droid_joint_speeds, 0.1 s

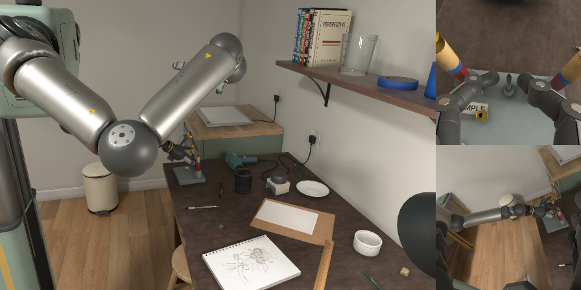R joints 52 45 -30 106 -68 35 170, 496 -56 1354, -12 96 -25, 92 1 -38, 126, tips 0 -75 145, 23 74 147, 0 74 147, -23 74 147. L joints -9 14 8 82 -6 -22 103, 566 416 841, 78 14 -61, 13 -99 -6, 18, tips 0 18 145, 23 -103 129, 0 -17 147, -23 -102 129. Torso joints 927. Base. Camera 313 -984 1520, 24 89 -38, 97 -25 3

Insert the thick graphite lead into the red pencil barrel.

[0.00, 0.00, 0.00, 0.00, 0.00, 0.00, 0.00, 0.00, 0.000, 0.000, 0.000, 0.000, 0.000, 0.000, 0.000, 0.000, 0.000, 0.000, 0.000, 0.000, 0.00, 0.00, 0.00, 0.00, 0.00, 0.00, 0.00, 0.89, 0.000, -0.028, -0.001, 0.000, 0.000, 0.000, 0.000, 0.027, -0.001, 0.000, 0.000, 0.000, 0.000, 0.000, 0.000, 0.00]
